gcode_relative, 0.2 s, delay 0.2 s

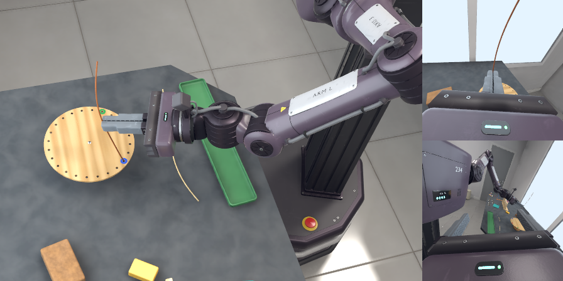R 349 -86 1172, -34 94 -7, 86 34 38, 110. L 477 471 1068, 98 0 -21, 2 -100 8, 1. Camera 355 1189 2115, -5 -56 -83, -99 -8 11

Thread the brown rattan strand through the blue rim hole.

T2 G91 G1 X0.0 Y-2.1 Z-4.4 A0.0 B0.0 C0.0 S0.2
